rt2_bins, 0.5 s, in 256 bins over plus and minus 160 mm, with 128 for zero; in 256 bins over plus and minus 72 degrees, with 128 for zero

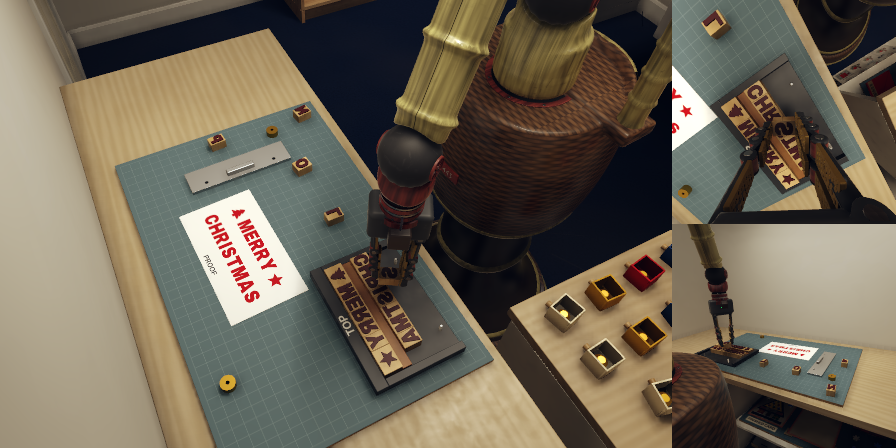R 486 185 96, 0 -2 -100, -82 57 -1, 33. Base. Camera 821 562 887, -31 -51 -80, -86 52 0

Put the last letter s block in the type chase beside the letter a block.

0 142 213 119 128 128 173 200 128 128 128
